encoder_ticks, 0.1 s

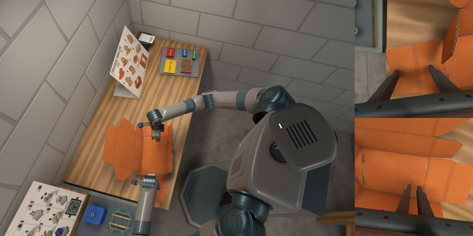R joints 35 18 -53 92 43 -99 28, 539 -78 69, -6 7 -100, 41 -91 -9, 17. L joints 43 42 -86 109 48 -76 96, 432 206 15, 0 0 -100, 41 -91 0, 88. Torso joints 926. Base. Camera 287 305 1329, 14 -40 -90, -91 -41 4
2448,2250,1451,3093,2540,921,2363,17,2541,2527,1068,3290,2590,1182,3135,88,926,0,0,2048

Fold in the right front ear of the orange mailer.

2389,2379,1524,3223,2608,992,2336,0,2535,2522,1064,3275,2580,1194,3130,88,925,0,0,2048
